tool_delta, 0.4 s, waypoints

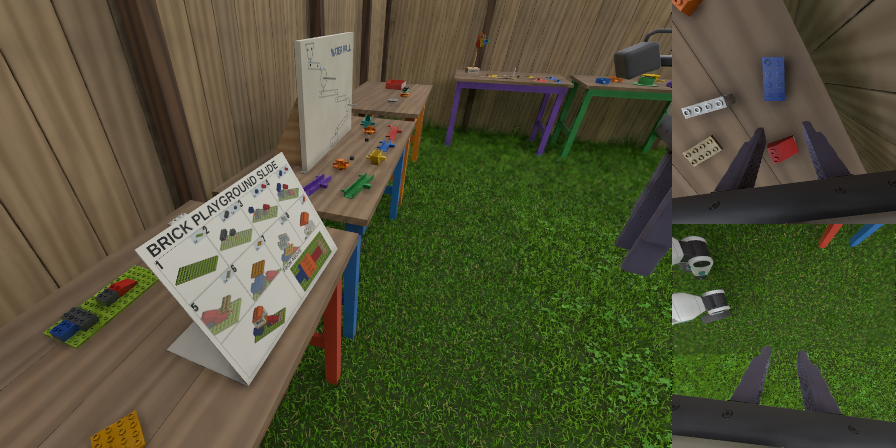R 347 230 287, 0 100 0, 50 0 86, 38. L -683 499 233, 0 100 1, -76 0 65, 54. Base. Camera 552, 0 56 83, 100 0 0

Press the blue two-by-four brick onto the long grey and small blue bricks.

R500500500 L567496504500501512500 B500500500
